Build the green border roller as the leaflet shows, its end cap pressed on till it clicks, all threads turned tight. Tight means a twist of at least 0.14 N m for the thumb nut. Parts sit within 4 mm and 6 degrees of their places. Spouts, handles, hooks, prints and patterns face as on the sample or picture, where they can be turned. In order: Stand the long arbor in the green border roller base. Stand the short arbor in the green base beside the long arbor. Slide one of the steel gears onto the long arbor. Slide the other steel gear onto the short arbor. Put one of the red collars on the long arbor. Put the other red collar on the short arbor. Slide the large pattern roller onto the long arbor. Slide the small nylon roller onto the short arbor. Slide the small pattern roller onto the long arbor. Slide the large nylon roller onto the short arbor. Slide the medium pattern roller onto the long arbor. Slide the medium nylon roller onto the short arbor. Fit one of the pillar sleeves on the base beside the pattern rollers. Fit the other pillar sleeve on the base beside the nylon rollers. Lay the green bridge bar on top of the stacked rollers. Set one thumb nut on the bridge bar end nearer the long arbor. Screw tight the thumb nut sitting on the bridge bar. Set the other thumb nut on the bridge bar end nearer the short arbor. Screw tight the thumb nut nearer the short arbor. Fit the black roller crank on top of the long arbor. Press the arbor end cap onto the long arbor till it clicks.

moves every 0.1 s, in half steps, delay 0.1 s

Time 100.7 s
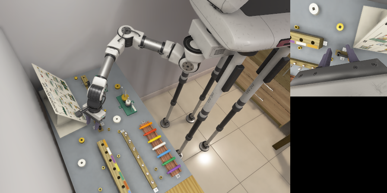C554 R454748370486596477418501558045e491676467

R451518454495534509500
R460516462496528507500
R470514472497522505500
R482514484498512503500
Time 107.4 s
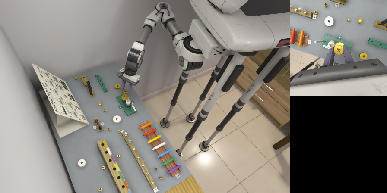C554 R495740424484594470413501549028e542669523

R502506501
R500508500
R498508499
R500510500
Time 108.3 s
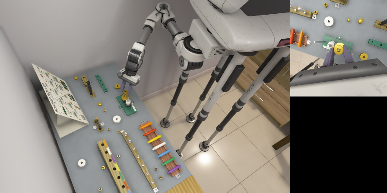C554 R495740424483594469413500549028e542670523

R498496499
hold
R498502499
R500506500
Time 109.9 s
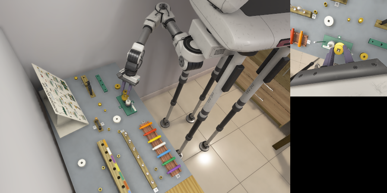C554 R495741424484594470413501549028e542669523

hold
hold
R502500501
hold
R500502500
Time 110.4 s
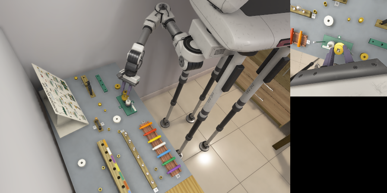C554 R495742424484594470413501549028e541670523

R500510500
R500518500
R500528500
R500536500
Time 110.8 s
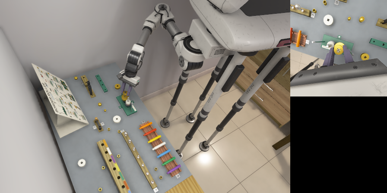C554 R495744424484594470413501549028e541671523

R500530500
R500518500
R500508500
R500502500
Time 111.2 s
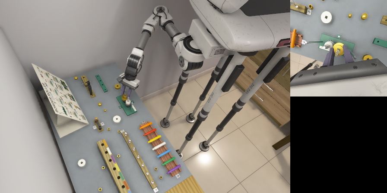C554 R495750424484594470413501549028e540675523

hold
hold
R500500500500500500510
R500500500500500500505
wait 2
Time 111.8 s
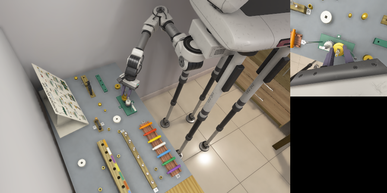C554 R495750424484594470413501549028e540675523

hold
hold
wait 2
R500480500
R500458500
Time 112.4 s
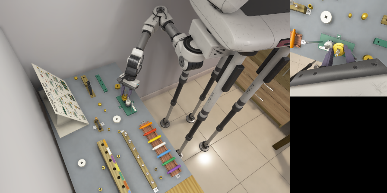C554 R495750424484594470413501549033e540675523

R500432500
R499418495501498498527
R494432475508492495500
R487464452513484494500
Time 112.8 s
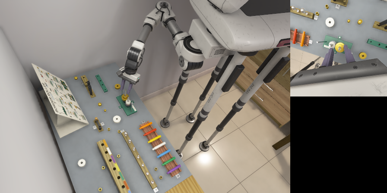C554 R495735423485594471412501548033e542667523

R480510436517478491500
R479546431520476491500
R478562428520476494500
R479562431520476494500
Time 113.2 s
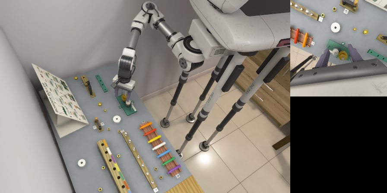C554 R490741408496599484405501531060e515663503

R479560434519476495500
R479556438518478497500
R484544453515484498500
R490532470510490499500
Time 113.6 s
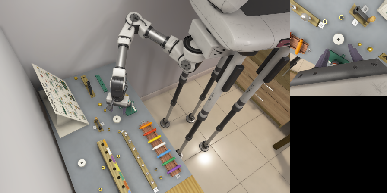C554 R486752396501600496401501516060e501666486

R495522485504494500500
R500514496
R500508500
R500504500
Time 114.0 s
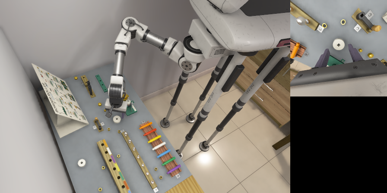C554 R485756393501600500401501513060e496669478

hold
hold
R500518500
R500536500
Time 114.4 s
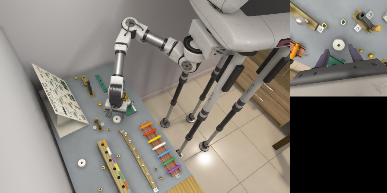C554 R485757393501600499401501513060e496669478

R499540502
R500534500
R500524500
R500514500500500500460
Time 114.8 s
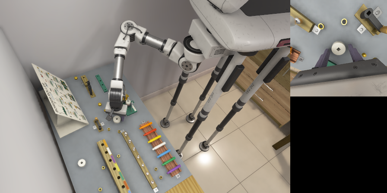C554 R485765393501600500401501513060e495673477

R499508502500500500460
R500506500500500500460
hold
R500500500500500500460
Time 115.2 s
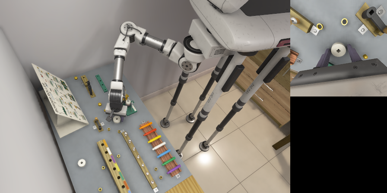C554 R485767393501600500401501513044e495675477

R500500500500500500460
R500500500500500500490
R500500500500500500490
R500500500500500500490
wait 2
R500480500
R500458500
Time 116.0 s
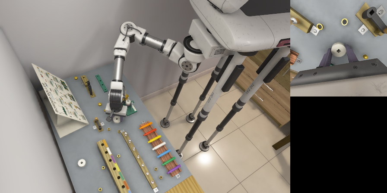C554 R485766393501600500401501513043e495675477

R500432500
R502414504
R511410516500498500500e523454528
R520416533500494500500e532458543
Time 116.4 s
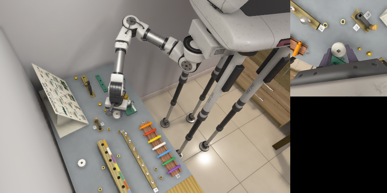C554 R486748395500600499401501512043e499664481

R533436553500490500500
R544458571500488500500
R547474577500486500500
R545482572501486498500
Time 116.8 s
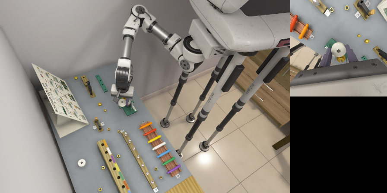C554 R493738406500600499400500505043e507658492

R533494553501490498500
R521506534501494498500
R510512515
R501512505
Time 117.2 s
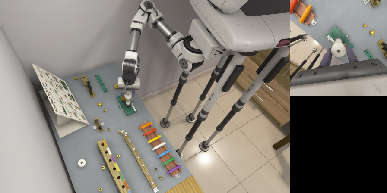C554 R500737417501600499400501498043e517657503

R500508500
R500506500
hold
hold
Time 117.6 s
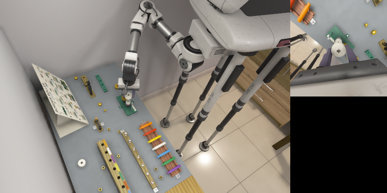C554 R500739417501600499400501498043e517658503

hold
R500506500
R500512500
R502512501
R502512501
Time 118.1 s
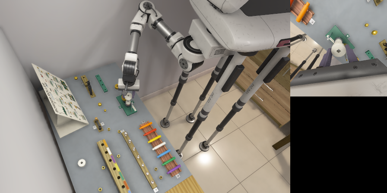C554 R500741417501600499400501498043e517658503

R500516500
R501520498
R501522498
R501522498
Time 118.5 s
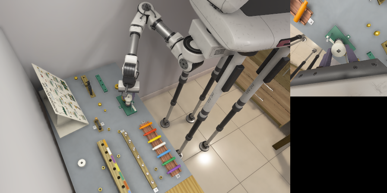C554 R500745417501600499400501498043e516660503

R501524498
R500526500
R500522500
R499516502
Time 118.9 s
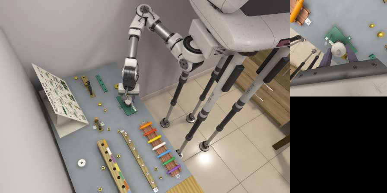C554 R500751417501600499400501498043e514664502

hold
hold
hold
R500500500500498500510
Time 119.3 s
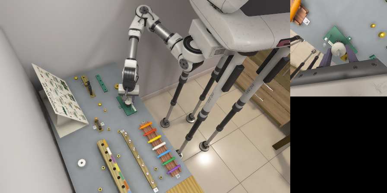C554 R500751417501600499400501498043e514664502

R500498500500498500506
hold
hold
hold
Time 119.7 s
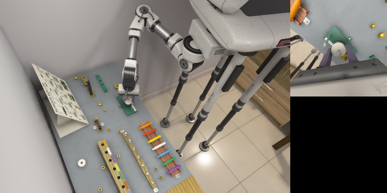C554 R500751417501600499400501497048e514664502

hold
hold
hold
R500478500
R500450500
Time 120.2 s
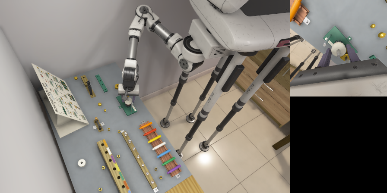C554 R500749417501600499400501497049e514663502

R501422503499502502500
R498410508497504501504
R483436532488512500500
R470476557481522500500
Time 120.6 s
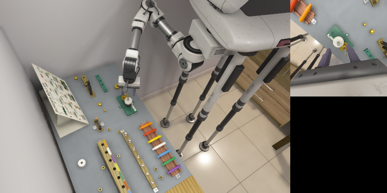C554 R499733420500600496400500501049e523656508

R464518572477528500500
R463544573476528502500
R460554574476528504500
R460552574477530507500
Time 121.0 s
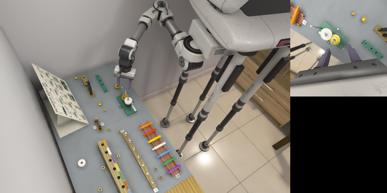C554 R490740435496597478403501522053e542668523

R460552574476530509500
R461550572477528507500
R468542560481522507500
R476534544489516507500
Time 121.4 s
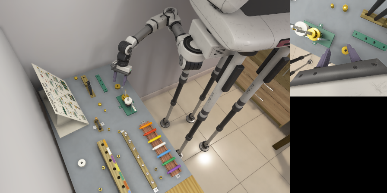C554 R483750449486593465408502540053e556679529

R488524523495510504500e525530506
R495518509497504501500
R499510502
R500506500
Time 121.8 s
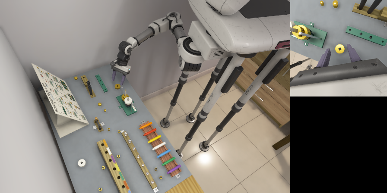C554 R480755453482590461411501545053e562686530

hold
hold
hold
R500516500
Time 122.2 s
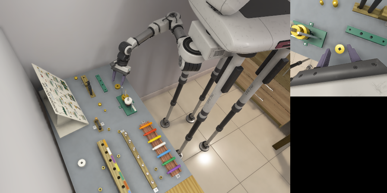C554 R481755453482590462411501545053e562686530

R500534500
R501542498
R500536500
R500526500
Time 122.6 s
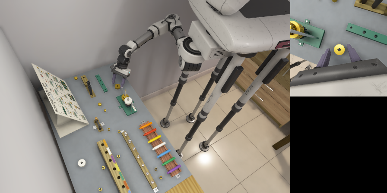C554 R481763453482590461411501545053e561690530

R500516500502500501460
R500508500500500500460
R500504500500500500460
hold
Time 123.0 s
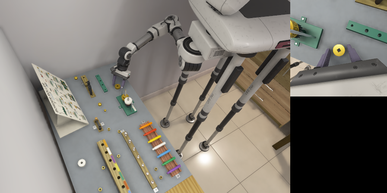C554 R481766453482591462411501545053e561691530

hold
hold
R500500500500500500460
R500500500500500500464
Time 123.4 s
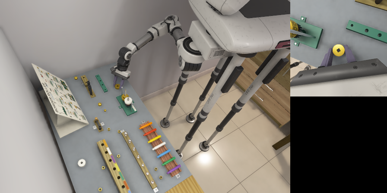C554 R481766453482591462411501545036e561691530

hold
hold
R500480500
R500456500
R500430500
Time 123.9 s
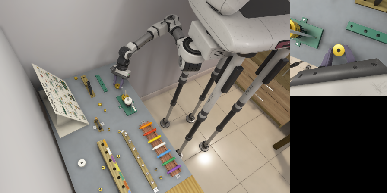C554 R481761453482591462411501545036e561689530

R502412497500498500500
R508406484500490500500
R516412470500480500500
R521432457498472499500
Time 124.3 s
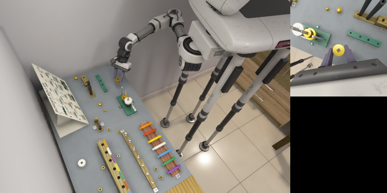C554 R482742450484591461408500539036e561679530

R525454447498468499500
R526468446499466502500
R528474447499464502500
R528476447498464499500
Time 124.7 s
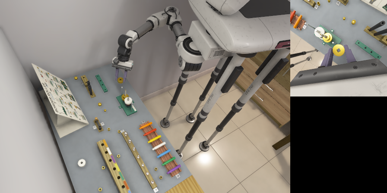C554 R487734440493591458402500517036e556677529

R525476447498466499500
R526476450500468500500
R524478453500468500500
R517488464500476500500
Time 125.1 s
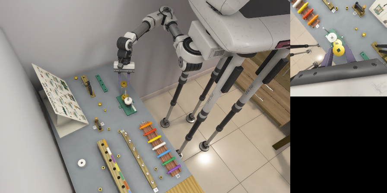C554 R493729429504590458400500492036e547676526

R512500477500484500500
R507508488
R502510497
R500508500
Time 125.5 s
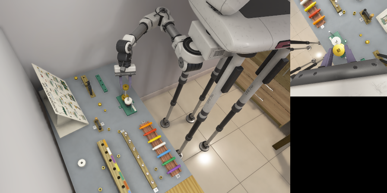C554 R496730424509590458402501481036e542676524

hold
R500502500
hold
hold
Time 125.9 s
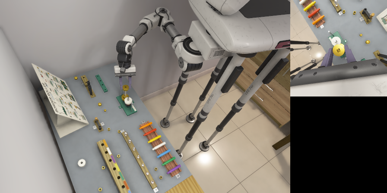C554 R495731424508590458402501481036e542677524

hold
R500506500
R498512499500502500500
R499518497
R501522498
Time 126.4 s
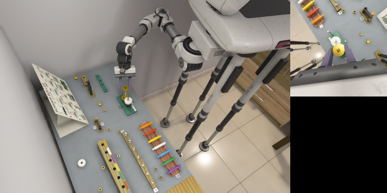C554 R495733424508590458402501482036e541678524

R500524500
R500522500
R502518501
R502512501
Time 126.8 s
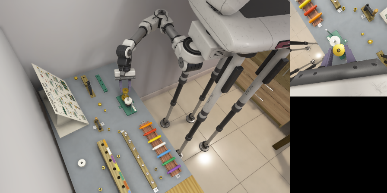C554 R495738424508590458402501482036e541680524

R500506500
hold
R500500500
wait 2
R499500502
R499502502500498500500
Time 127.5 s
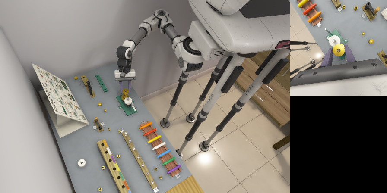C554 R496739424508590458402501482036e541681524

R500506500
R500508500
R500508500
R500508500
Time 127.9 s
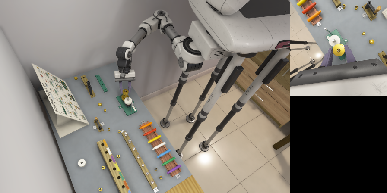C554 R495741424508590458402501482036e541681524

hold
hold
hold
R500506500
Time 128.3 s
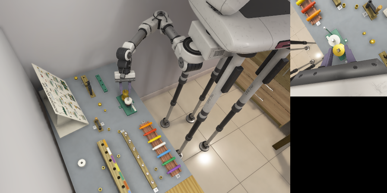C554 R495742424508590458402501482036e541682524

R500514500
R500518500
R501518503
R501514503
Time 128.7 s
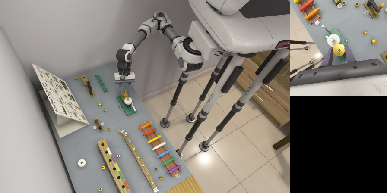C554 R495745424508590458402501481036e541684524

R500510500
R500506500
hold
hold
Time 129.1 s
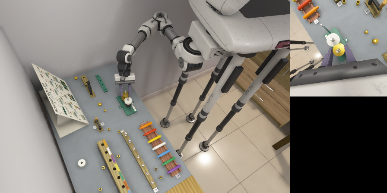C554 R495747424508590458402500481036e541684524

R500500500500500500510
R500500500500500500505
hold
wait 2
R500498500
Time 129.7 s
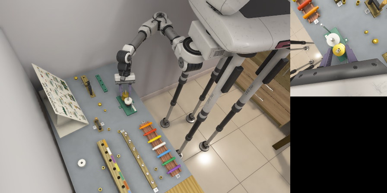C554 R495747424508590458402500482041e541685524

hold
hold
hold
R500480500
R499456497
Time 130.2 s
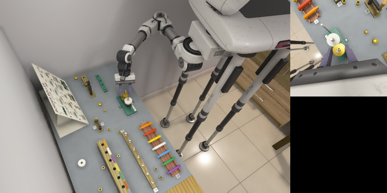C554 R496746424508590458402501482041e541684524

R494432487
R487424471503496499512
R473452444508492502500
R462490421511490502500
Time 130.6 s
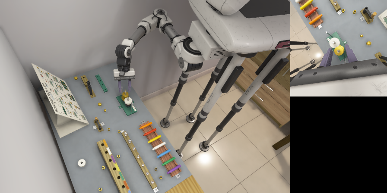C554 R494734421509591459402501480041e537678522

R454512409511490502500
R454522409510490503500
R456524410511488505500
R456524410511488505500
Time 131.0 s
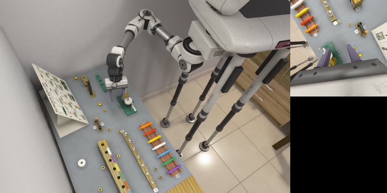C554 R485734403510594467404501473053e515673505

R454524409511488505500
R455526412511490505500
R453524411510490506500
R453524411510488506500
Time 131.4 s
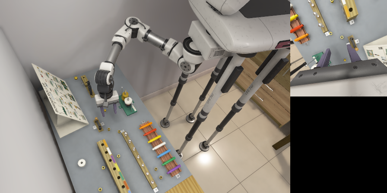C554 R476740383510597477407501464053e498672482

R456524410510488506500
R456526410510490506500
R453526411510490506500
R453526411509490505500
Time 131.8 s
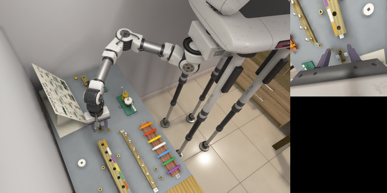C554 R465745361508599487410501456053e488675451

R453524411509488508500
R452524413509488508500
R454524414509490508500
R455524416509490508500
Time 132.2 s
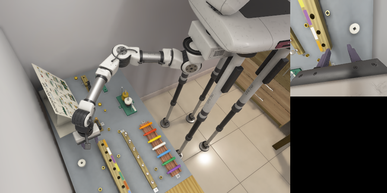C554 R455750341504600494414501448053e489680423

R463522433508492507500
R476520455505494503500
R485516479
R492514493
